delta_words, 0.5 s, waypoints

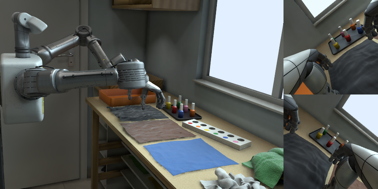R 71 450 1504, -1 100 0, 91 0 41, 69, tips 12 8 134, 25 93 135, 6 94 135, -12 94 131. L -3 450 1675, 0 100 0, -91 0 -41, 69, tips 12 -9 134, 25 -94 135, 6 -94 135, -11 -94 131. Base. Camera 517, 1 25 97, 100 -5 0

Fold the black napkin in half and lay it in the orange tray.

R left 13 up 3 near 5 tipaway 0 open 1t500501500i500500500m500500500r500499500 L left 13 up 4 near 4 tipaway 0 open 1t500499500i500501500m500500500r500501500 B500500500
